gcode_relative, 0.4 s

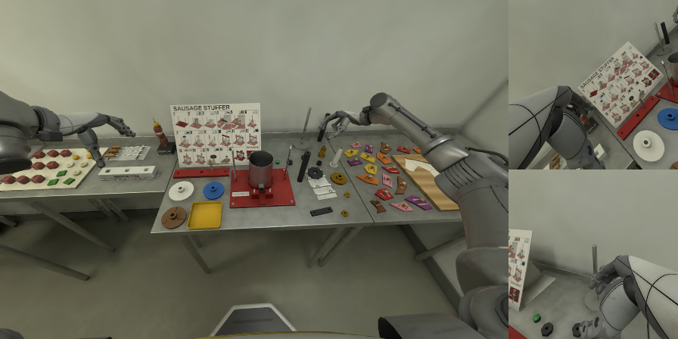R 795 -373 184, -2 61 -79, 99 13 7, 56, tips 13 15 134, 26 87 136, 7 87 136, -11 43 71. L 556 379 315, 17 -5 -98, -95 25 -17, 104, tips 9 10 133, 25 -112 135, 6 -113 135, -11 -113 131. Base. Head -3 46. Camera 137 -4 638, 69 -4 -72, -5 -100 0

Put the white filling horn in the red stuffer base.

T1 G91 G1 X-33.3 Y-74.1 Z-21.5 A5.8 B3.9 C-5.4 S56.3
T2 G91 G1 X-0.2 Y-0.5 Z0.2
